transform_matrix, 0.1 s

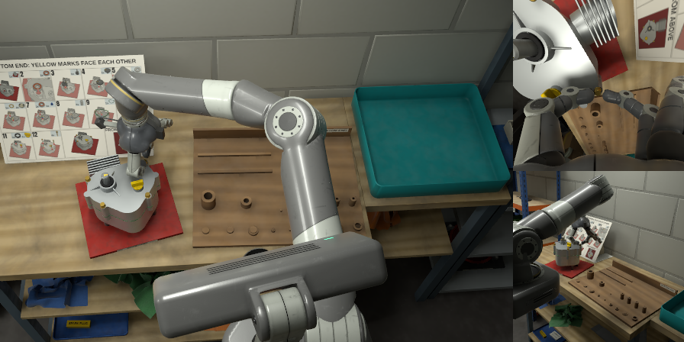R 652 289 167, 0 0 -100, 91 -40 0, 13, tips 0 -19 158, 30 122 159, 0 17 160, -30 124 157. Base. Camera -229 240 1441, 52 -15 -84, -21 -98 4
matrix: 0.404 0.915 0.001 0.652 0.915 -0.404 -0.002 0.289 -0.002 0.002 -1.000 0.167; gripper: 0.013; thumb: 0.000 -0.019 0.158; index: 0.030 0.122 0.159; middle: 0.000 0.017 0.160; ring: -0.030 0.124 0.157
base: 0.000 0.000 0.000

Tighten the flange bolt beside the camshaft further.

matrix: 0.263 0.965 0.002 0.652 0.965 -0.263 -0.002 0.290 -0.001 0.003 -1.000 0.165; index: 0.030 0.125 0.156
base: 0.000 0.000 -0.001
